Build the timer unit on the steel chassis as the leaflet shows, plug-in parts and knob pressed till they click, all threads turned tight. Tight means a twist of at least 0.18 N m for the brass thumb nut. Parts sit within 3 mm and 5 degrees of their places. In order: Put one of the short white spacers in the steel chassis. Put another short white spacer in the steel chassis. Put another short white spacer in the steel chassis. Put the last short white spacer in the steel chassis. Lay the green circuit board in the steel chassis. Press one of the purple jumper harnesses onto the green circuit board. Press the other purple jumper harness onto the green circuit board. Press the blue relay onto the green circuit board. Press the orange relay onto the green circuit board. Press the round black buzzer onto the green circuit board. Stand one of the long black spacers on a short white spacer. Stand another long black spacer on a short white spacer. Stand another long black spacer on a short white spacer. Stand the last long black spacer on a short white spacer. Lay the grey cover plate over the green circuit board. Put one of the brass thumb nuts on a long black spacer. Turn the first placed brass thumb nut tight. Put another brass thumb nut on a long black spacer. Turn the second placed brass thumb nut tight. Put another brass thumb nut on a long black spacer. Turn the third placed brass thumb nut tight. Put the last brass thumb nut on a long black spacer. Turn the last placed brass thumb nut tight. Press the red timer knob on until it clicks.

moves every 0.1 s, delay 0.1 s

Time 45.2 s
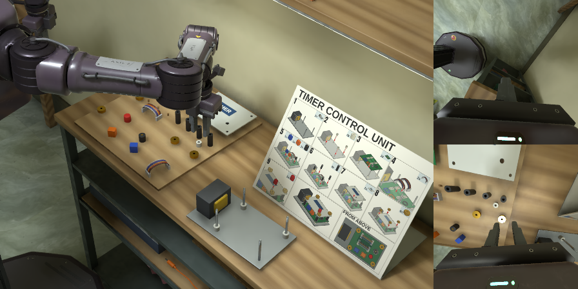C542 R486809602500600500584500445029e478715533 L367798687500600500535500594000e301694679

R495530520500509500500
R498527508500507500500
R499515502
R499504499501501499500
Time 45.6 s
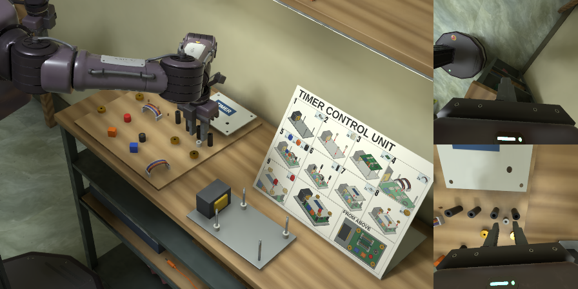C542 R485820608500600499577500437030e478720541 L367798687500600500535500594000e301694679

hold
hold
hold
hold
hold
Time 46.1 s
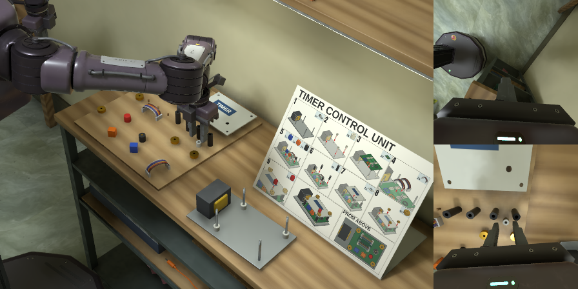C542 R485820608500600500577500436030e478720541 L367798687500600500535500594000e301694679

R500499499
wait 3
R499507499
R499513499500500501500
R500514499
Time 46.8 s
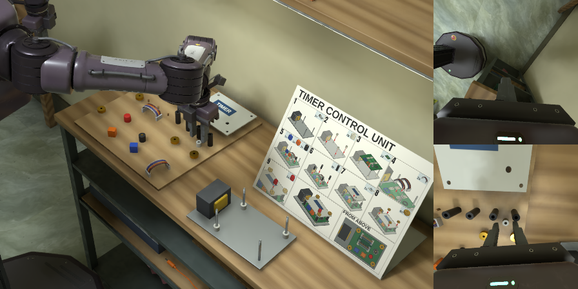C542 R485822608500600500577500437030e478722541 L367798687500600500535500594000e301694679

R500511500500500500470
R499507499
hold
R499500499
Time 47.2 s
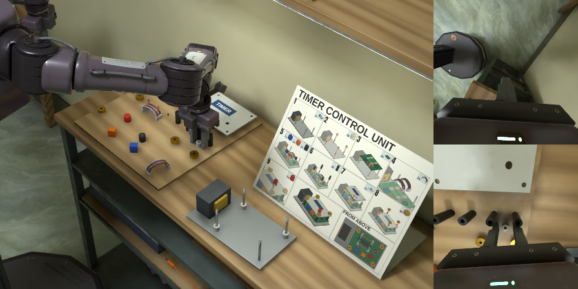C542 R486826608500600500577500436030e477723542 L367798687500600500535500594000e301694679

hold
hold
hold
hold
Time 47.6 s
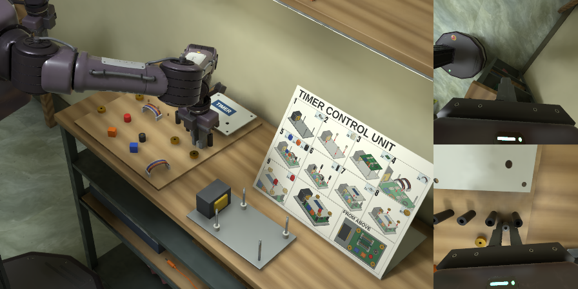C542 R486827608500600500577500436014e477723542 L367798687500600500535500594000e301694679

hold
R499486499
R500472498
R502461492
R504456485e502482482
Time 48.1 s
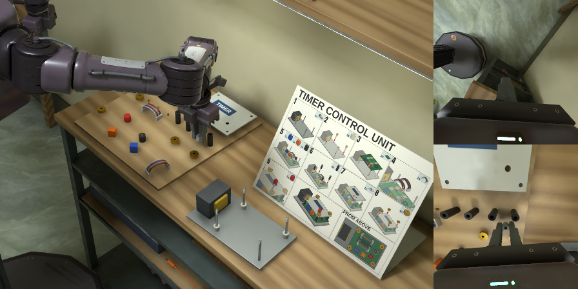C542 R486818607500600500577500437014e478721540 L367798687500600500535500594000e301694679

R508459475e501481476
R512467466
R515478459
R516487455
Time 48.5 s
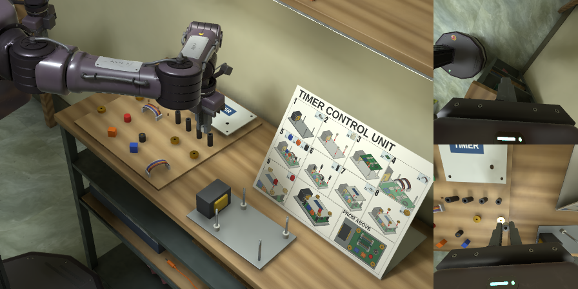C542 R490802595500600500577500437014e478713528 L367798687500600500535500594000e301694679

R517494452
R517497452
R517499452
R517500452
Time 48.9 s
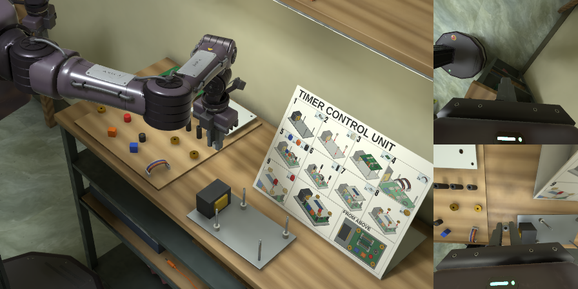C542 R499800571500600500577501437014e471711506 L367798687500600500535500594000e301694679

R517500452
R517499452
R517499452
R517499452
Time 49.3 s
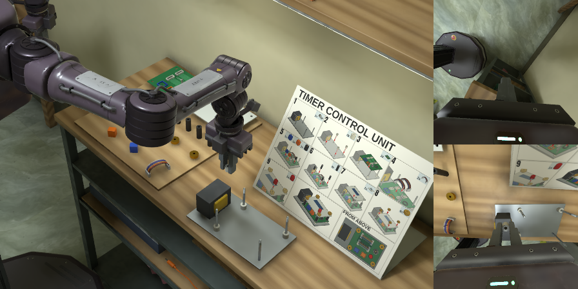C542 R506800552499600500577501437014e466710496 L367798687500600500535500594000e301694679

R517499452
R517499452
R517499452
R517499452500500499500e492500491
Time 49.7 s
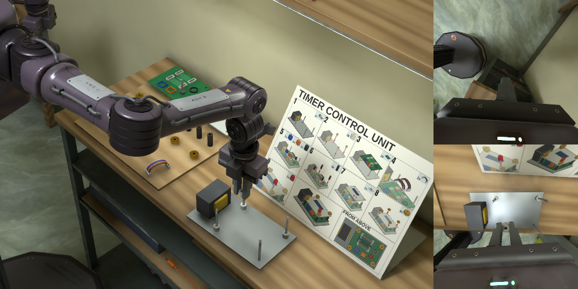C542 R515800528499600500577501437014e458708487 L367798687500600500535500594000e301694679

R516499453e495502493
R515499456
R512500464
R508501473
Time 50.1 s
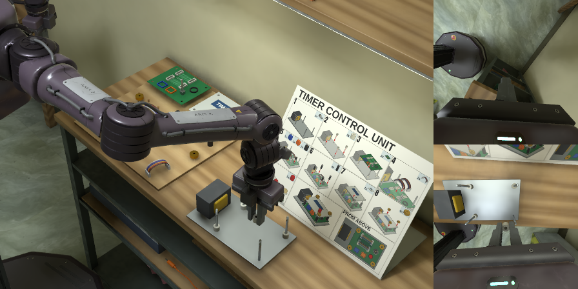C542 R521800511500600501577501437014e456708485 L367798687500600500535500594000e302694679

R504503486
R501506496
R499504500
hold
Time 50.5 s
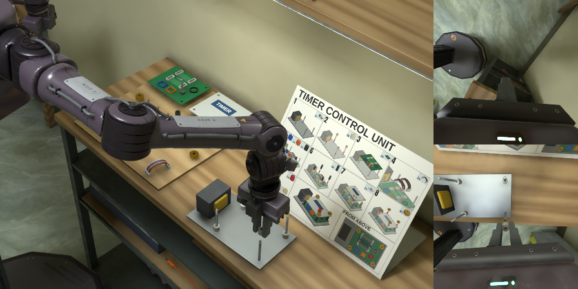C542 R523803505500600500577500437014e457708485 L367798687500600500535500594000e302694679

hold
hold
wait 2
R498499501
hold
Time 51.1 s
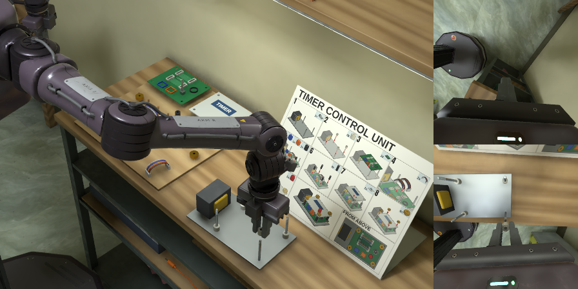C542 R523803506500600500577500437014e456708485 L367798687500600500535500594000e302694679

hold
hold
R498507499
R498516499
R499517500
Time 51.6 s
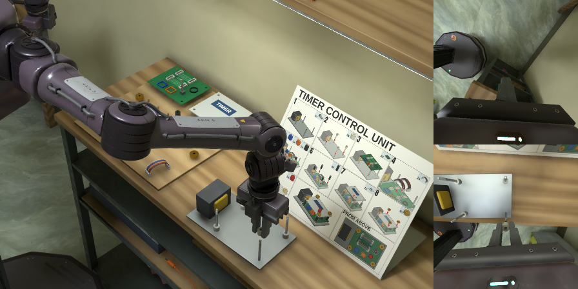C542 R523805505500600500577500436014e457708486 L367798687500600500535500594000e302694679

R499514501
R498513500
R498511499
R498506499
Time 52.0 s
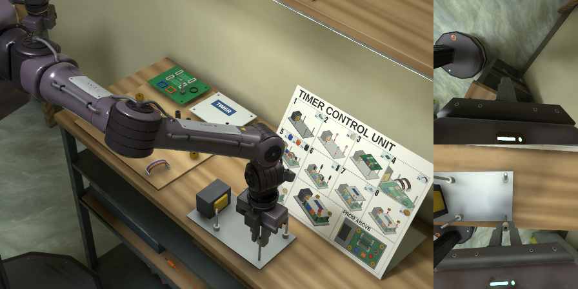C542 R523812505500600500577500436014e459709487 L367798687500600500535500594000e302694679

R499502500
hold
hold
R499499500
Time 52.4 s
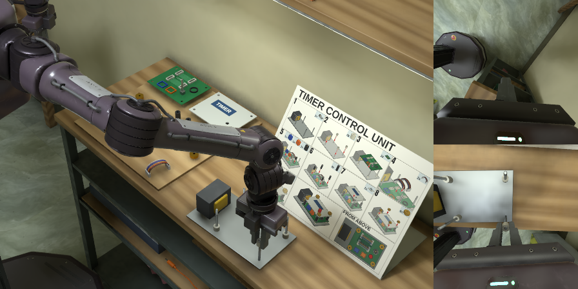C542 R523812505500600500577500436014e459709488 L367798687500600500535500594000e302694679

R499496500
hold
hold
R498499500
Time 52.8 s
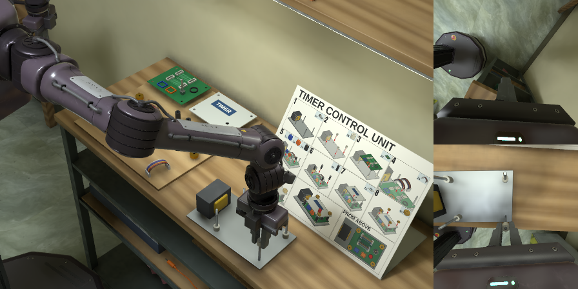C542 R523812505500600500577500437014e459709487 L367798687500600500535500594000e302694679

R499501500
R499503500
R499503500
hold
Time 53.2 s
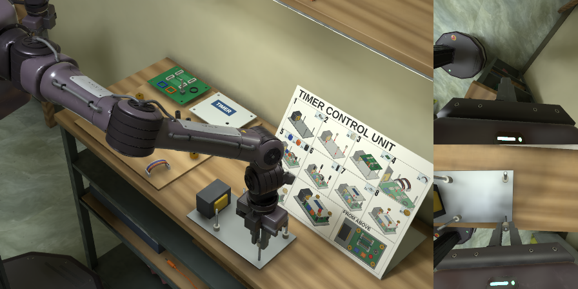C542 R523813506500600500577500437014e459709488 L367798687500600500535500594000e301694679

hold
hold
R499507500
R499517500
R499521500
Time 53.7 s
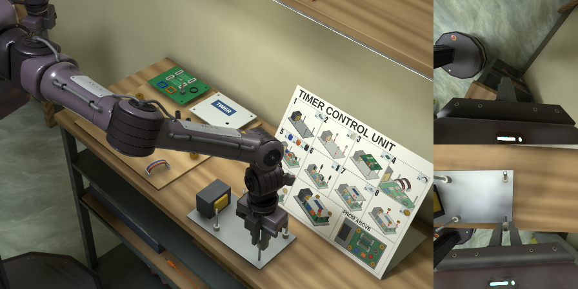C542 R523816505500600500577500437014e461710490 L367798687500600500535500594000e301694679

R499521500
R498518500
R498514500500500500510
R499507500500500500507
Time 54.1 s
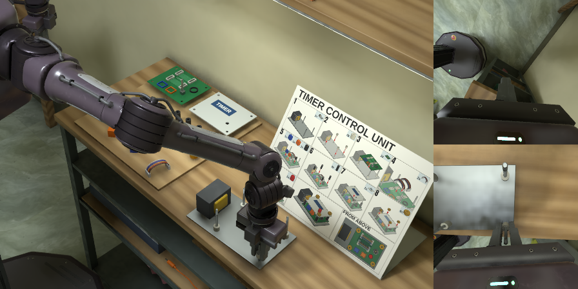C542 R523824506500600500577500437014e463711492 L367798687500600500535500594000e302694679

R499502500
hold
hold
hold
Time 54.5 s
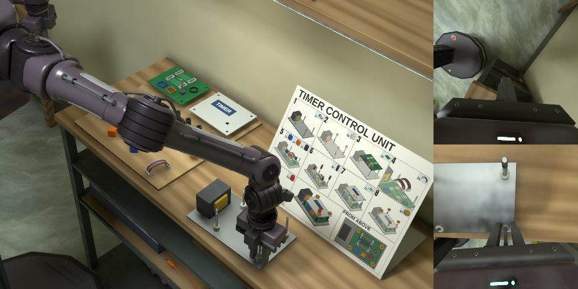C542 R523827506500600500577500437021e464711494 L367798687500600500535500594000e301694679

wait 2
R499485500
R499470500
R498458499
R497452501
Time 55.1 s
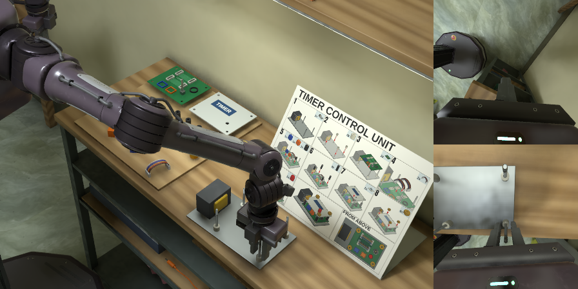C542 R523820506500600500577500437021e462710491 L367798687500600500535500594000e301694679

R495455511e491500490
R491464524500501500500
R487479538
R484493547
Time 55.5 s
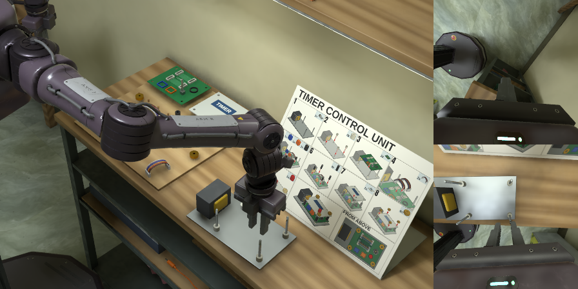C542 R521800513500600500577500436021e456709485 L367798687500600500535500594000e302694679

R482499551500501500500
R481500550500502500500
R481499550
R482499551500501501500
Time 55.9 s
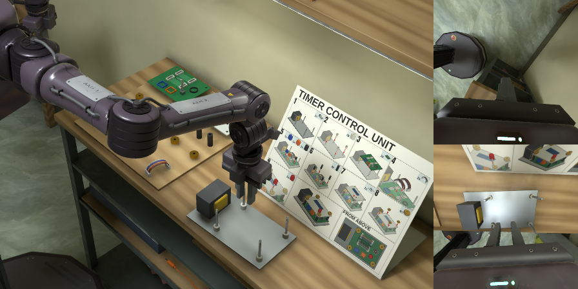C542 R514800532500600500576500435021e459709488 L367798687500600500535500594000e302694679

R482499551
R481499550500501500500
R481499550
R482498550501501500500
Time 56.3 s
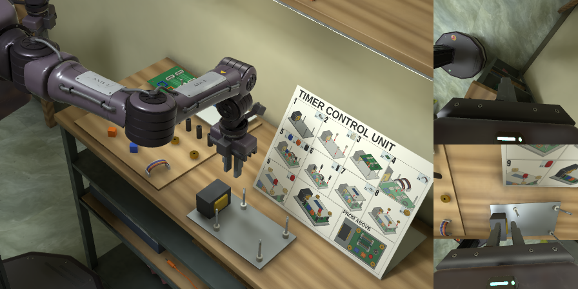C542 R506800558500600499575500433021e469711501 L367798687500600500535500594000e302694679

R482498551501502500500e518501535
R482499550e516499538
R482499550500501500500
R481499550500501500500
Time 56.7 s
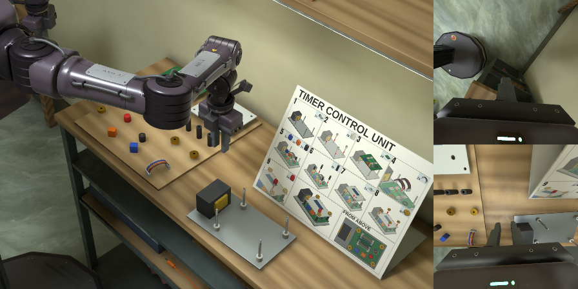C542 R499800581500600500573500432021e475711517 L367798687500600500535500594000e302694679

R481499551e510501547
R482499550501501500500e507493549 Le502500500
R481499550e503486551 Le502499500
R482498549500501500500e499484554
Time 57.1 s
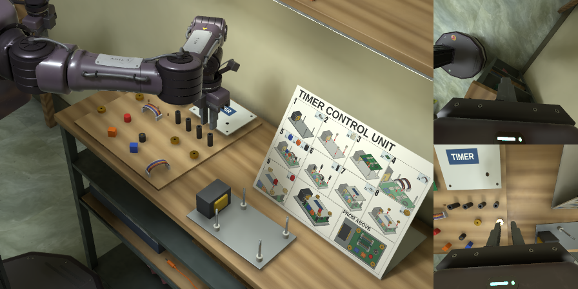C542 R491800604500600500572500431021e479709537 L367798687500600500535500594000e301694679

R483498550500502500500e495487555
R483499550e491494553
R482499549
R482499549501501499503
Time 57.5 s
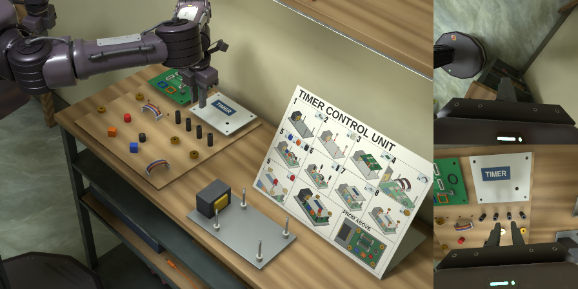C542 R484800627500600500571500429021e475705560 L367798687500600500535500594000e301694679

R482499549
R482500549500501500500
R482500549
R483502545501501500500
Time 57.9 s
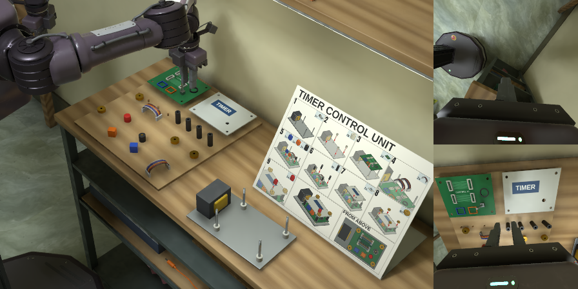C542 R476800649500600499570500428024e464708582 L367798687500600500535500594000e301694679

R488508533
R493514518
R497510507
hold
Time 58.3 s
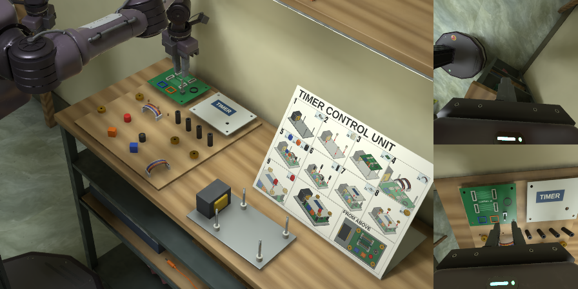C542 R472804662500600500569500428024e455712593 L367798687500600500535500594000e301694679

R501499497500501500500
R500499497
hold
hold
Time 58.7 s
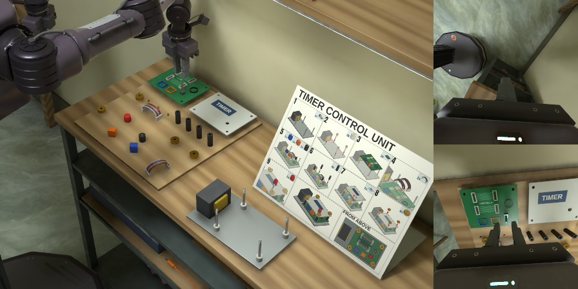C542 R472805663500600500568500427024e454713594 L367798687500600500535500594000e301694679

hold
R500500496
R501500495
hold
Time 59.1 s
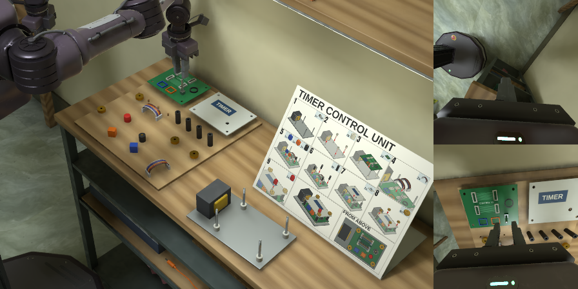C542 R472805663500600500568500427024e455713593 L367798687500600500535500594000e301694679

hold
hold
R499509497
R498519497500499499500
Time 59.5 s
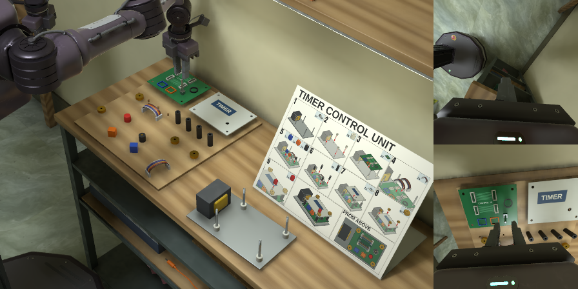C542 R472805662500600500568500427024e455714593 L367798687500600500535500594000e301694679

R499527497
R499528499501500500500
R499524498
R499517497500500500475
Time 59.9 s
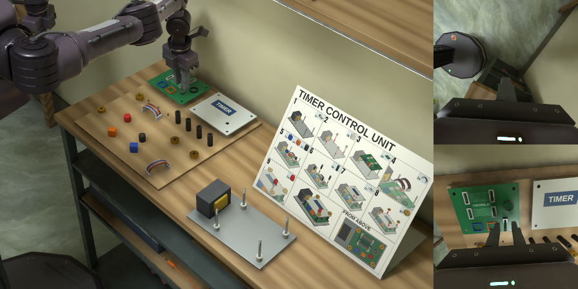C542 R472816662500600500569500427024e452720595 L367798687500600500535500594000e301694679

R500509497
R499502498
R499500497
hold
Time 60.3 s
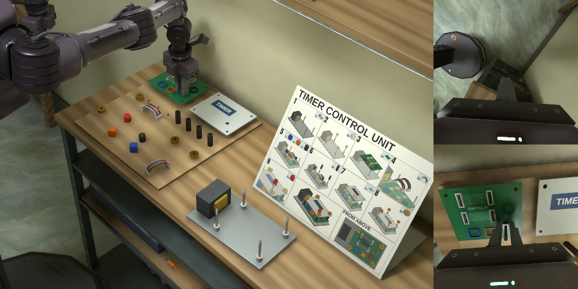C542 R472821663500600500569500427012e449723597 L367798687500600500535500594000e301694679

hold
hold
hold
R500487496e504488498
R500473494e512480493
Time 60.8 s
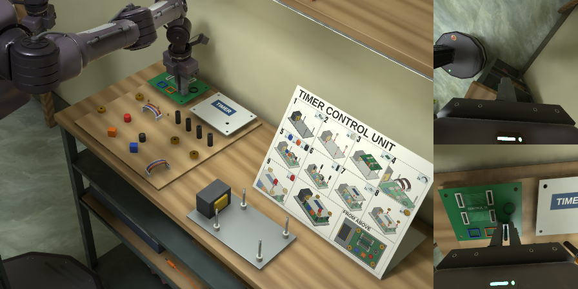C542 R472821662500600500569500427012e449723597 L367798687500600500535500594000e301694679

R504462487e522476484 Le502504502
R506460478
R510467467
R514478457
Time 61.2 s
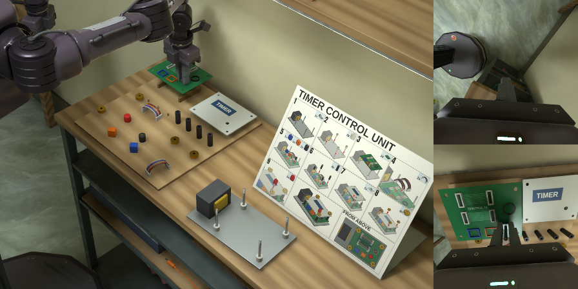C542 R475804654501600500569499427012e463710584 L367798687500600500535500594000e301694679

R516488453500499501500
R516495452e522493459
R516499451e519494458
R516500451
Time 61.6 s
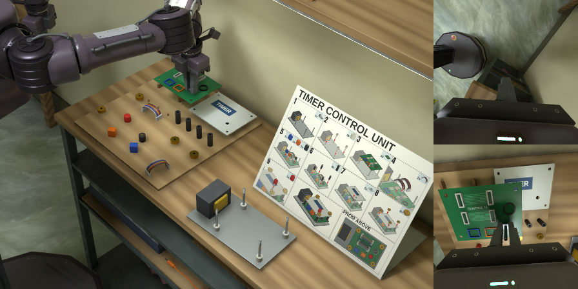C542 R482801633500600500569500428012e475706563 L367798687500600500535500594000e301694679

R516500452
R516499452500499500500
R516499452
R516499452
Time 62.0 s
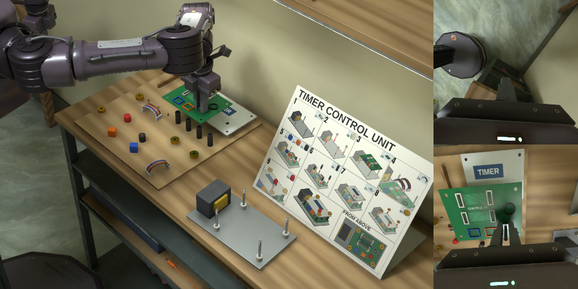C542 R489801611500600500570500429012e478706542 L367798687500600500535500594000e301694679

R516499452
R516499452
R516499452
R516499452
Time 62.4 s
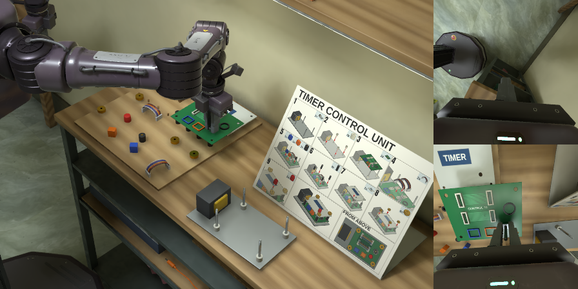C542 R497801590500600500570500429012e477707523 L367798687500600500535500594000e301694679

R516499452500499500500
R516499452
R516499452
R515499453
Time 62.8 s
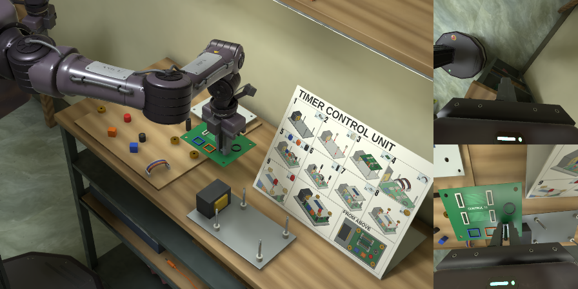C542 R503801571500600500571500429012e473708510 L367798687500600500535500594000e301694679

R515498453
R516498452500499499500
R516499453
R515499453e487506483
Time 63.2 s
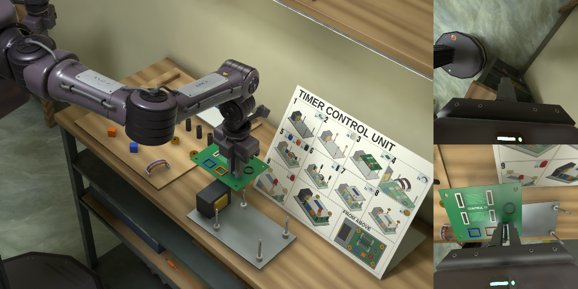C542 R511801549500600501572500430012e466710497 L367798687500600500535500594000e301694679

R515499453e488507486
R516499453e490506488
R515498454e492504491
R514499456499499500500e494501494
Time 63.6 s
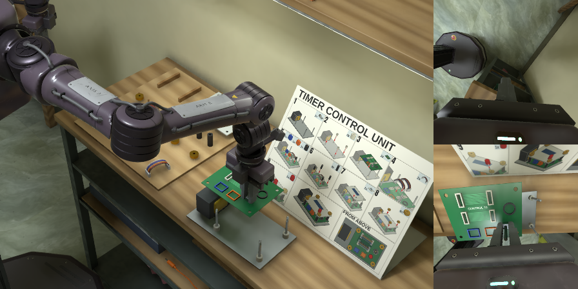C542 R518801528500600501572500430012e460712489 L367798687500600500535500594000e301695679

R511500464e499497498
R508501473
R504503486
R500505497
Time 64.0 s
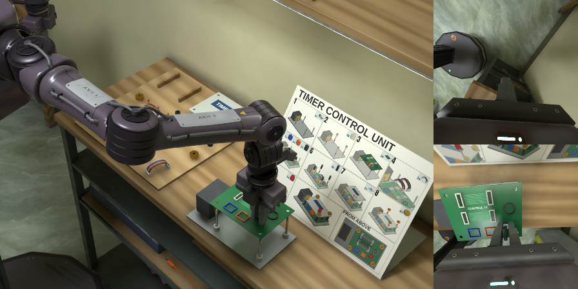C542 R523802514500600500572500431012e458712487 L367798687500600500535500594000e301695679

R498503500
hold
hold
hold
hold
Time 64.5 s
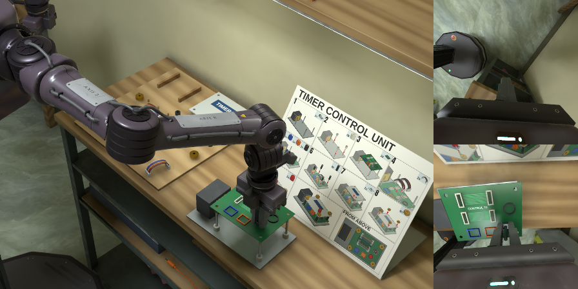C542 R523804514500600500572500431012e458712487 L367798687500600500535500594000e301695679

hold
R498498502
R498498503501500500500
hold
hold
